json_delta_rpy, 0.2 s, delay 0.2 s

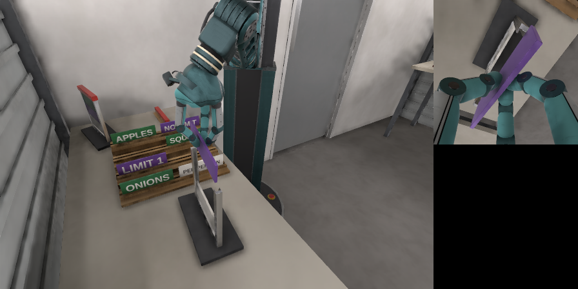R 548 -84 252, 3 0 -100, -52 86 -2, 1, tips 0 -13 152, 6 4 150, -6 3 151. Base. Camera 957 15 519, -82 -13 -56, -15 99 -1

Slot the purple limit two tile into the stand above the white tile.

{"arm": {"position": {"x": 0.4, "y": 0.9, "z": -4.9}, "grip": 0.04, "index": {"index_x": 0.0, "index_y": -1.0, "index_z": -0.1}, "middle": {"middle_x": 0.0, "middle_y": 0.0, "middle_z": 1.0}}}
